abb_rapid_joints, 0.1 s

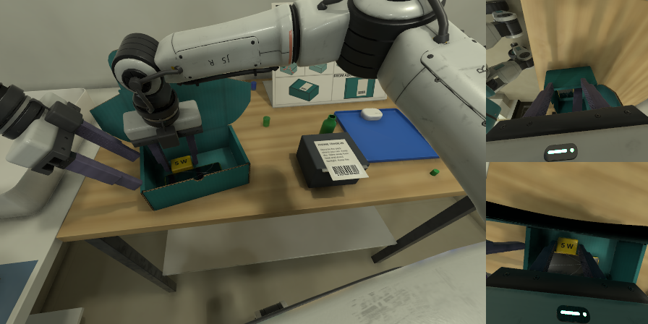R joints 104 6 -104 82 -85 77 -107, 504 28 28, 19 1 -98, 4 -100 0, 58. L joints 94 52 -87 104 -69 70 -35, 462 117 82, 3 -50 -86, 100 8 -1, 70. Torso joints 236. Base. Head -17 49. Camera 144 -23 402, 63 -19 -75, -29 -96 0
T_ROB_R: MoveAbsJ [103.8,5.6,-103.9,82.3,-85.2,76.6,-106.6], vmax, fine, tool0;
T_ROB_R: g_MoveTo 57.8;
T_ROB_L: MoveAbsJ [94.0,51.8,-87.0,104.1,-68.7,70.2,-34.9], vmax, fine, tool0;
T_ROB_L: g_MoveTo 70.4;
Set_torso [235.5];
Set_base [0.0,0.0,0.0];
Set_head [-17.1,48.8];

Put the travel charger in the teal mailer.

T_ROB_R: MoveAbsJ [103.7,5.6,-103.9,82.0,-85.1,76.7,-106.8], vmax, fine, tool0;
T_ROB_R: g_MoveTo 58.0;
T_ROB_L: MoveAbsJ [93.9,51.7,-87.5,104.5,-69.8,70.0,-34.6], vmax, fine, tool0;
Set_base [0.0,-0.1,0.0];
